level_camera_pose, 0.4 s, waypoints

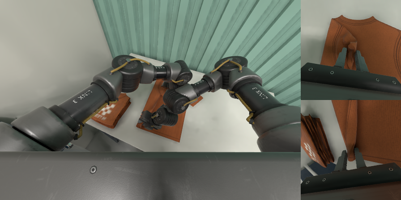R -47 593 222, -54 82 19, 77 58 -27, 22. L 118 586 466, -8 82 56, 90 31 -32, 25. Base. Head 0 58. Camera 621, 0 85 53, 100 0 0
R488648305446582519577558473022 L530647366492582556590531468025 B500500500 E500500

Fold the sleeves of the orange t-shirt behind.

R501644301460590514585543470022 L541643362511582556594510467025
